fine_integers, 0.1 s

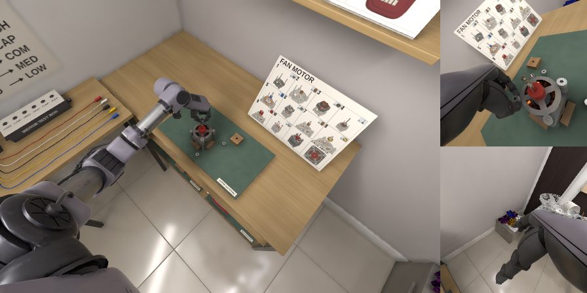R 402 -362 246, 31 13 -94, 38 -92 0, 96, tips 15 -12 123, 26 105 124, 5 106 125, -16 106 122, -40 102 103. L 518 444 103, -1 1 -100, -85 52 1, 2, tips 15 -34 123, 21 -57 124, 5 -44 65, -12 -41 58, -27 -38 53. Base. Head 43 63. Camera 206 43 833, 33 31 -89, 68 -73 0
40209,-36248,24646,-29689,-5932,-5167,9600,1502,-1198,12309,2592,10542,12444,500,10618,12530,-1610,10618,12174,-3972,10202,10319,51844,44418,10256,15377,-27369,-117,186,1488,-3363,12349,2138,-5737,12408,500,-4360,6540,-1156,-4091,5751,-2722,-3787,5314,0,0,0,7542,11011

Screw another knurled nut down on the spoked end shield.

40259,-36207,24650,-29686,-5929,-5171,9600,1500,-1193,12310,2592,10539,12445,500,10616,12531,-1610,10615,12175,-3972,10200,10320,52058,44490,10371,9231,-30044,10,0,1716,-4849,11806,2053,-4522,11888,500,-4360,6381,-1140,-4088,5759,-2715,-3863,5205,3,5,1,7540,11012
